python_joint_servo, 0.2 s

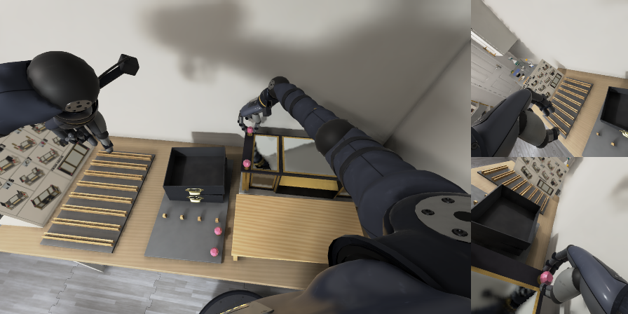R joints 55 31 -40 35 78 -64 -62, 665 -357 206, -6 -6 -100, 68 73 -9, 21, tips 15 27 125, 24 61 125, 6 63 125, -10 43 56, -22 42 51. L joints 99 28 -92 110 63 -103 107, 529 101 475, 0 0 -100, -87 -50 0, 29, tips 15 -25 124, 24 -68 125, 7 -69 125, -10 -40 66, -21 -39 60. Torso joints 922. Base. Head -25 52. Camera 117 -31 827, 56 -26 -79, -43 -90 0
right.servo_j([0.963, 0.538, -0.701, 0.604, 1.362, -1.110, -1.082])
right.gripper.move(0.021)
right.move_thumb(0.015, 0.027, 0.125)
right.move_index(0.024, 0.061, 0.125)
right.move_middle(0.006, 0.063, 0.125)
right.move_ring(-0.010, 0.043, 0.056)
right.move_little(-0.022, 0.042, 0.051)
left.servo_j([1.728, 0.494, -1.602, 1.916, 1.107, -1.792, 1.874])
left.gripper.move(0.029)
left.move_thumb(0.015, -0.025, 0.124)
left.move_index(0.024, -0.068, 0.125)
left.move_middle(0.007, -0.069, 0.125)
left.move_ring(-0.010, -0.040, 0.066)
left.move_little(-0.021, -0.039, 0.060)
torso.move(0.922)
base.move(0.000, 0.000, 0.000)
head.move(-0.443, 0.907)

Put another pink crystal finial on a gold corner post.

right.servo_j([0.893, 0.588, -0.711, 0.764, 1.275, -1.015, -0.775])
right.gripper.move(0.006)
right.move_thumb(0.016, 0.041, 0.121)
right.move_index(0.022, 0.056, 0.123)
right.move_middle(0.005, 0.057, 0.122)
right.move_ring(-0.010, 0.042, 0.056)
right.move_little(-0.021, 0.041, 0.052)
left.servo_j([1.728, 0.492, -1.602, 1.911, 1.107, -1.791, 1.872])
left.move_index(0.023, -0.068, 0.125)
left.move_middle(0.006, -0.068, 0.125)
left.move_ring(-0.010, -0.040, 0.065)
base.move(0.000, 0.000, 0.001)
